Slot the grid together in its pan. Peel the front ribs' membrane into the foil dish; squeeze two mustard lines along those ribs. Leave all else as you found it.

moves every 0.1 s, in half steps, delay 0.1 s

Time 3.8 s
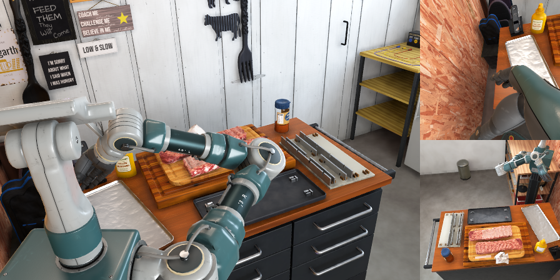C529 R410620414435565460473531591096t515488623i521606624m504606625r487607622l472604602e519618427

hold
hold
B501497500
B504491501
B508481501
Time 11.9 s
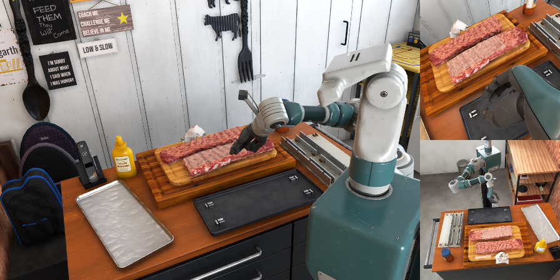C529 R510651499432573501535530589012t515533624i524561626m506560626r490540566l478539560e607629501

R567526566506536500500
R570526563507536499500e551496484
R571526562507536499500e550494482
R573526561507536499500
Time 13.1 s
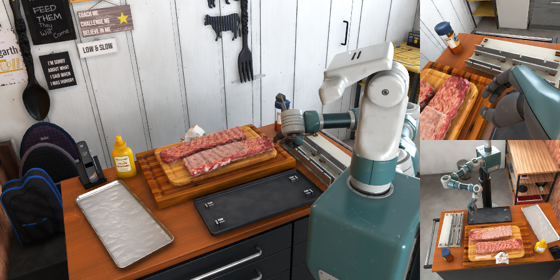C529 R550666536451571551583521551013t515533624i524561626m506560626r490540566l478539560e633629491

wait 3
R500498494
R499496493
hold
hold
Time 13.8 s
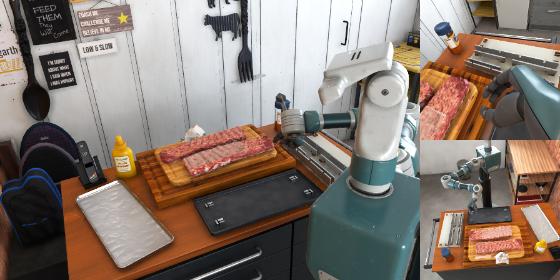C529 R550665536451571551583521551013t515533624i524561626m506560626r490540566l478539560e633629491

hold
R515506510492502491500
R531514523482504481500
R539518532479506476500
R539520535479506476500
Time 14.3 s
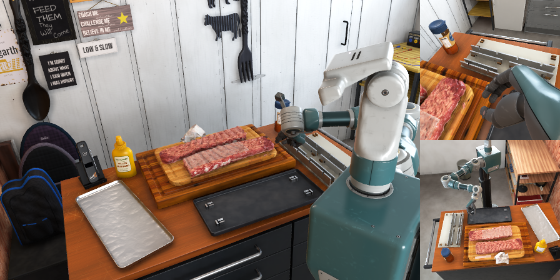C529 R555668539459579546586517548013t515533624i524561626m506560626r490540566l478539560e632629492

R539520535478506477500
R539518532476506476500
R539518532478504474500
R540520533478504474500
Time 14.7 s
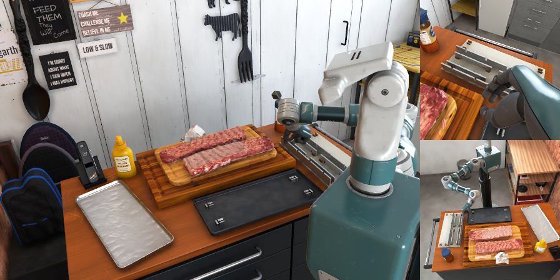C529 R563672546474590534590510542013t515533624i524561626m506560626r490540566l478539560e630629493

R540524533479506476500
R539528535479506476500
R539534535479506476500
R535542530481504477500
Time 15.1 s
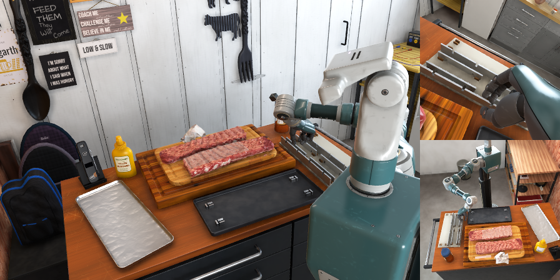C529 R573678554493598519593500538013t515533624i524561626m506560626r490540566l478539560e625631495

R525546520488504484500
R514542509493502493500
R507524502497500497500
hold
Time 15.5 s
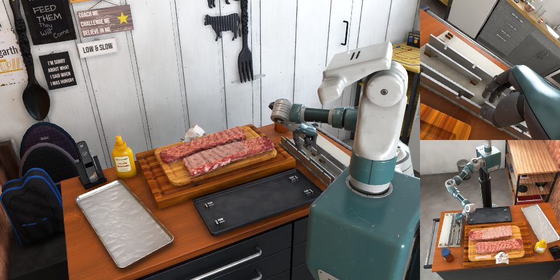C529 R579688559505600508593493536013t515533624i524561626m506560626r490540566l478539560e619634497

hold
hold
R501512499500502500500
R503528500e490504504
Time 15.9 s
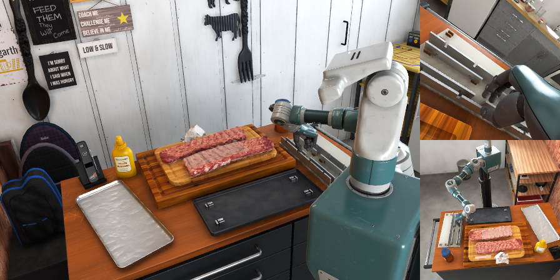C529 R579689559505600507593493536013t515533624i524561626m506560626r490540566l478539560e619634497

R503532500500502500500e490506504
R503528500500502500500e491506503
R503526497
R500524497t500503500i500496500m500497500
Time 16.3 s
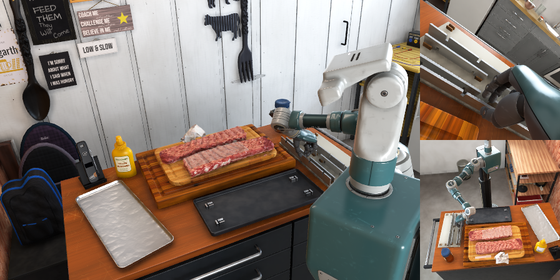C529 R580696559506600507594492534013t515533624i524561626m506560626r490540566l478539560e618635497

R500514497t500506500i500494500m500494500
R503504497i500494500
Rt500505500i500494500m500494500
Rt500502500i500495500
